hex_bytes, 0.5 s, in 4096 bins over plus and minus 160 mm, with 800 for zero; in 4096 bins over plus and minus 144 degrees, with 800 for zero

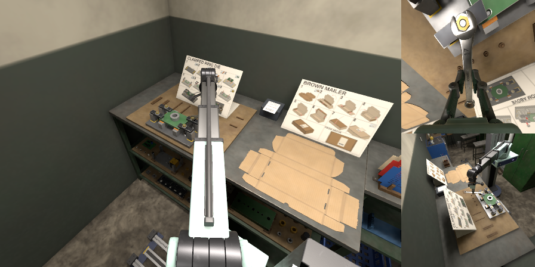R 38 670 871, 0 100 0, -45 0 89, 17. Base. Camera 792, 0 70 72, 100 0 0

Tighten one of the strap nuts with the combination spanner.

6D68B37A78017FE7B8E94800800800
